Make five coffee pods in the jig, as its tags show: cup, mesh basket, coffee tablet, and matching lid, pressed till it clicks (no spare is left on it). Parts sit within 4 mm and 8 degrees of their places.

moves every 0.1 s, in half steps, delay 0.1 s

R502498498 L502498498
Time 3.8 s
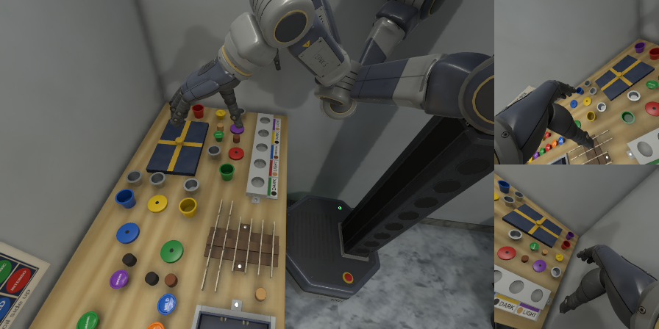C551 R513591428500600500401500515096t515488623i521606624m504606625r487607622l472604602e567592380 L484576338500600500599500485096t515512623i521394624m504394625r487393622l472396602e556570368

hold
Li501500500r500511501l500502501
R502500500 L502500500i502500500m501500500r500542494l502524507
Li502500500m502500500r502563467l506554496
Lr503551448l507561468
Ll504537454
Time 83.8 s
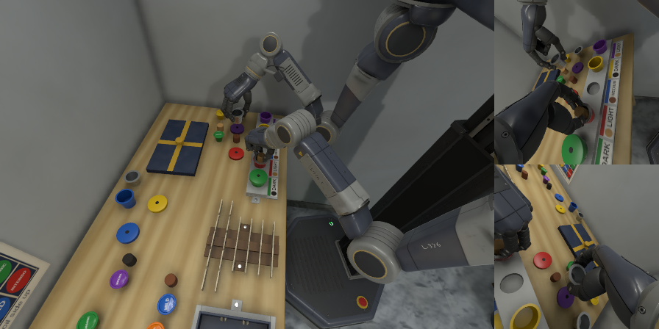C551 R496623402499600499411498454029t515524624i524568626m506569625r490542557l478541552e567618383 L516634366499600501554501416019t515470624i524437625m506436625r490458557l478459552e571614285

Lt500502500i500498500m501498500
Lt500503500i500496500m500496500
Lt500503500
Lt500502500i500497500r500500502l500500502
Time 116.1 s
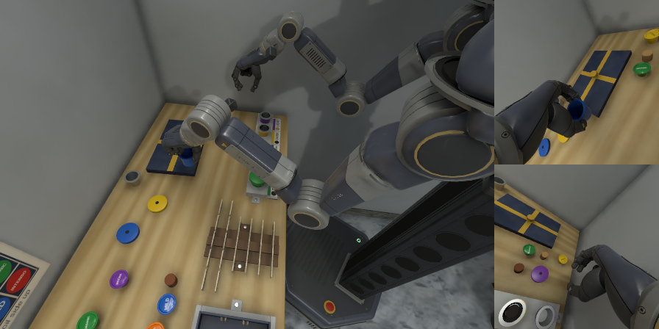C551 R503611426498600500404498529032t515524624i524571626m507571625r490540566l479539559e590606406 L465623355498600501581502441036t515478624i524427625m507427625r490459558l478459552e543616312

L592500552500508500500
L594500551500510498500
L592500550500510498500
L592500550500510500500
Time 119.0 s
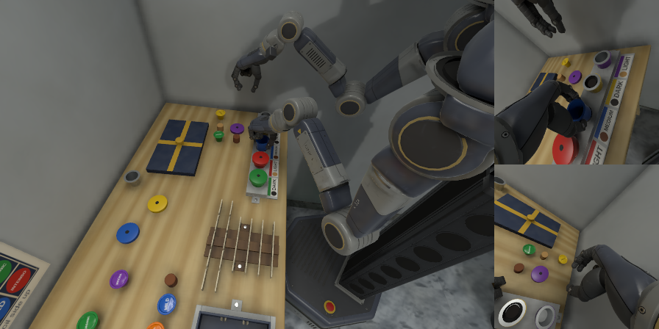C551 R503611426498600500404498529034t515522625i524571625m507571625r490540566l479539559e589606406 L518639385499600501568501427036t515478624i524427625m507427625r490459558l478459552e563620299

L500512498t500498500i500501500m500501500
Lt500501500i500499500m500499500r500501500
Lt500502500i500498500m500498500r500501500
Lt500503500i500497500m500497500
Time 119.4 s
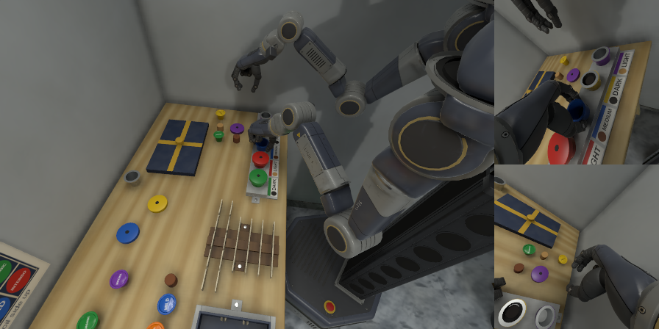C551 R503611426498600500404498529034t515522625i524571625m507571625r490540566l479539559e589606406 L518641385499600501568502427038t515479624i524426625m507426625r490459558l478459552e564620298

Lt500504500i500496500m500496500
Lt500505500i500497500r500500501l500500501
Lr500500503
Lr500501504l501503503
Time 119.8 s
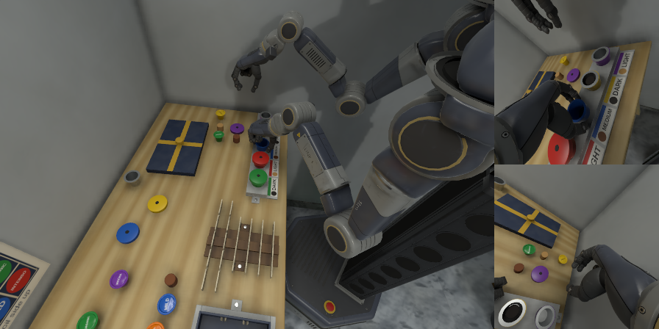C551 R503611426498600500404498529034t515522625i524571625m507571625r490540566l479539559e589606406 L518641385499600501568502427047t515484624i524422625m507422625r490459558l478459553e564620298

Ll501502504
Lr500500502
Lr500500502
Lr500500502l500500502
Lr500500502
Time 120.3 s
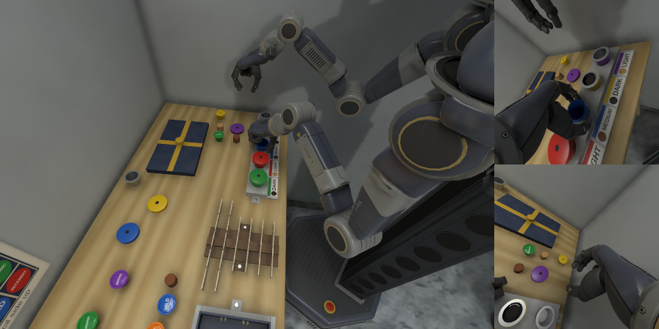C551 R503611426498600500404498529034t515522625i524571625m507571625r490540566l479539559e589606406 L518641385499600501568502427048t515485624i524422625m507421625r490460563l479461557e564620298

Lr500500502l500500502
L502496500t500503500i500497500m500497500r500500502
L502476500
L498452498t500502500
L483434492
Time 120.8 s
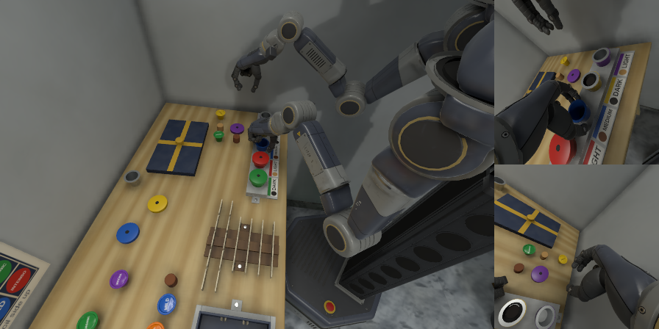C551 R503611426498600500404498529034t515522625i524571625m507571625r490540566l479539559e589606406 L518639386499600501568502427052t515487624i524420625m507419625r490460566l478461559e563620299

L462426485
L435450473
L414482465
L404496461
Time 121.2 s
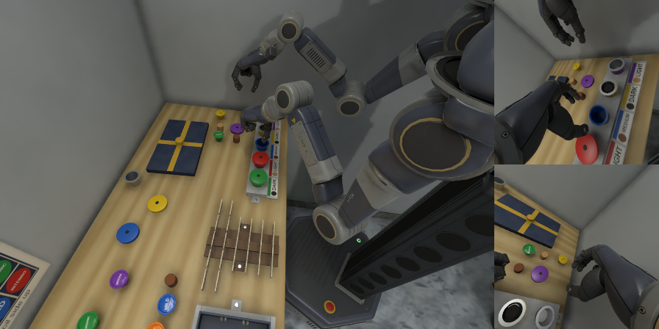C551 R503611426498600500404498529034t515522625i524571625m507571625r490540566l479539559e589606406 L509626382499600501568502427053t515487624i524419625m507419625r490460566l478461559e558619306

R500500498 L402498461
R489512493500506500500 L404498461
R474526483500512500500 L404498461
R459540473500518500500 L404500463
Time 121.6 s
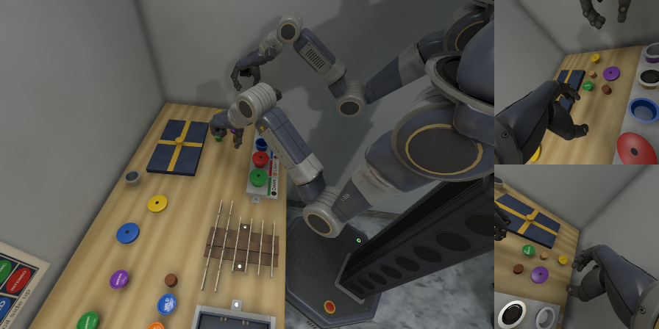C551 R501612425498600500405498531034t515522625i524571625m507571625r490540566l479539559e589606405 L488625374499600501568501427053t515487624i524419625m507418625r490460566l478461559e551618310

R446550467500524500500 L404500463
R436554462502528500500 L404498461
R434550461502530500500 L404498461
R440538464502526502500 L404498461
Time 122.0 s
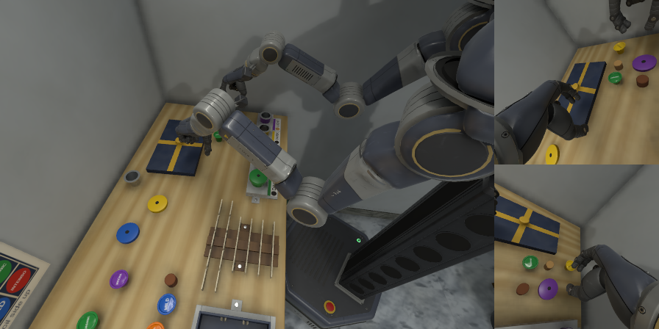C551 R490623418499600500411499546034t515522625i524571625m507571625r490540566l479539559e585604401 L466625365499600501568501427053t515487624i524419625m507418625r490460566l478461559e540614314

R450526469500522502500 L404498461
R472512482500514502500 L406496464
L406498464
L408502464
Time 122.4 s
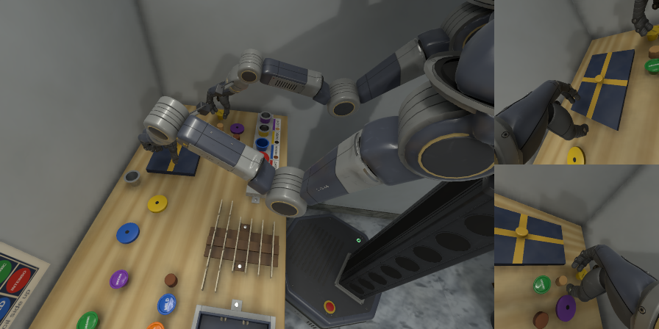C551 R479629412499600501420499560034t515522625i524571625m507571625r490540566l479539559e577599397 L444625357500600501568501427053t515487624i524419625m507418625r490460566l478461559e526607316

R504498501 L410506464
L420514467
L435518475
L465512487
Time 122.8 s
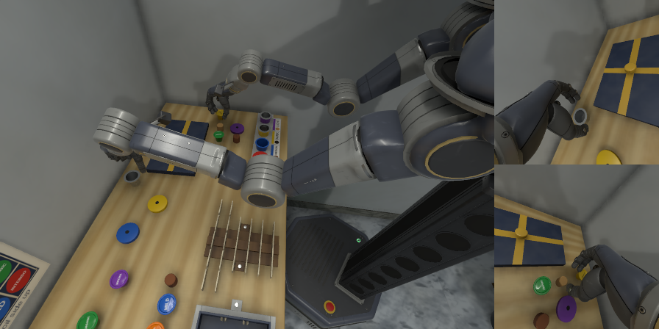C551 R479629412498600501420498560034t515522625i524571625m507571625r490540566l479539559e577599397 L423627349500600501568501427053t515487624i524419625m507418625r490460566l478461559e512597315

hold
hold
hold
hold
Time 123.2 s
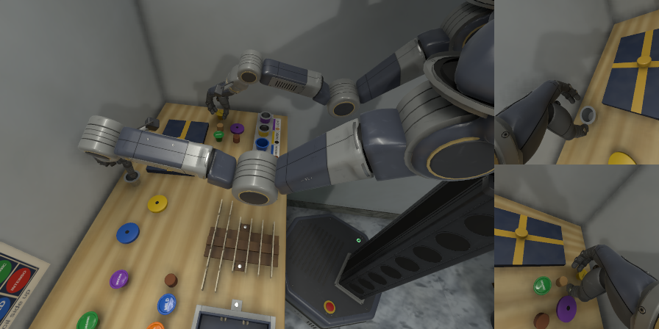C551 R479629412498600501420498560034t515522625i524571625m507571625r490540566l479539559e577599397 L419629347499600501568502427053t515487624i524419625m507418625r490460566l478461559e509594314

hold
hold
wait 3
R502516500 L502516502
R502534500 L498536504
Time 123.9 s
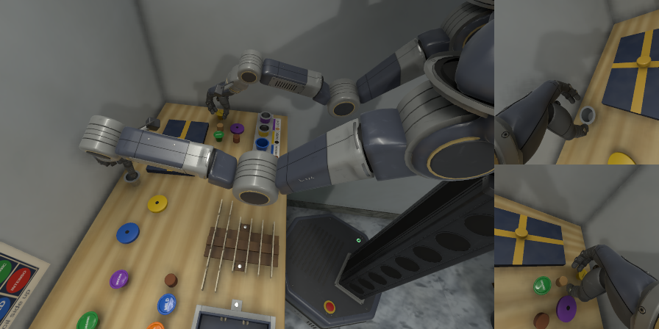C551 R478629412498600501420498560034t515522625i524571625m507571625r490540566l479539559e577599397 L418629347499600501568502427053t515487624i524419625m507418625r490460566l478461559e509594314

R504548501 L498550502
R504550501t500505500i500496500m500497500 L500554500t500495500i500504500m500504500
R504540501i500495500m500496500 L502546500t500496500i499502500m500502500
R502526498m500496500 L502528500t500492499i499504500m500503499r500500497l501499498
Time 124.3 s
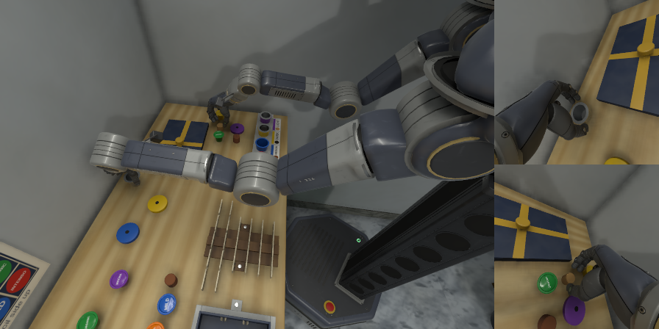C551 R479640412499600501420498560030t515524625i524569625m507570625r490540566l479539559e579601396 L418641348499600501568501427050t515485624i524421625m507420625r490460566l478461559e510595314

R502512498t500504499i500499500m500499500 L504512501t500499500i500501500m500501500r500500501l500500501
Rt500508498i500497499m500498499r500500497l500500498 L504502499t500496500i500503500m500503500r500500499l501500500
Rt499500500i500499500m500499500r500499500l500500501 Lt500502500i500501500r500500502l500500501
Rt500501500i500496500m500497500r500500501 Lt500497500i500502500m500501500r500499500
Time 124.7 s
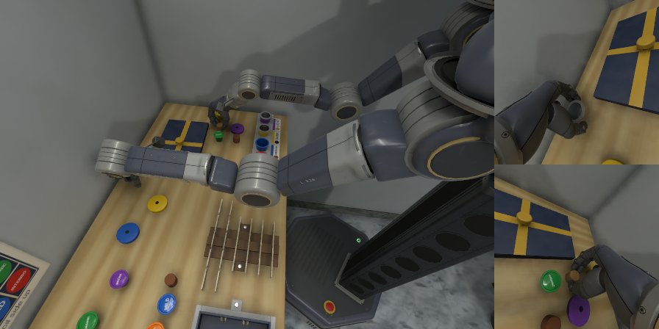C551 R479643412499600501420498560021t515530624i524566625m507567625r490540564l478539558e580602396 L418644347499600501568502427042t515481624i524424625m507424625r490460565l479461559e510595314

Rt500499500i500501500m500500501 Li500503500m500503500r500500501
Rt501506499i500498500m500498500r500501498l501500498 Lt500489500i500511500m500511500
Ri499498499r500500497 Lt500489500i500512500m500512500
Rm500497499 Lt500496500i500505500m500505500
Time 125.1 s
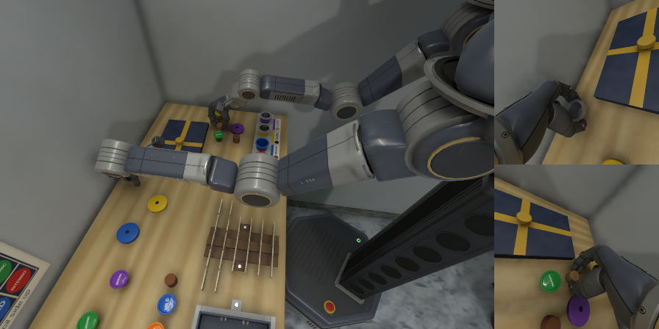C551 R479643412498600501420498560020t515530624i524565625m507566625r490541565l479539559e580602396 L418644347499600501568502427031t515476624i524430626m507430625r490460566l479461559e510595314

Rt500505499i499496499m500496499r500500497l500500497 Lt500496499i500500499m500499499r500500499
Rr500500497 Lt501493498m500500499r500500497l500500497
Li499501499
Ri500498500r500500497l501501498 Lt501493499i499505500m499506499r500500497
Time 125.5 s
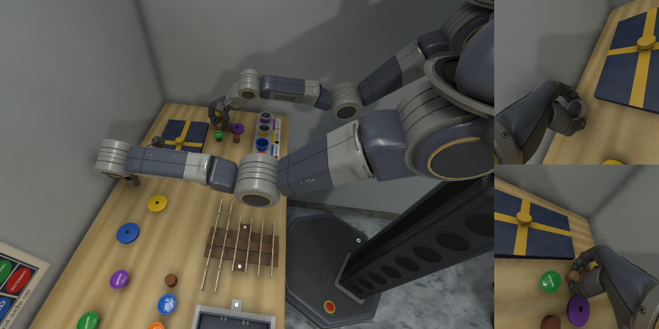C551 R479643412498600501420498560019t515531624i523564625m507565625r490540561l479540555e580602396 L418644347499600501568502427030t515474624i524429625m507429625r490460564l479461558e510595314

Li499506499r500500497l501499498
Lt500494499r500500497l501499498
R502494500t500506499i500496499r500501498l500501498 L504494501t500492498m500504499r500500497l501499498
R502476500 L502480500i500503500l500500498
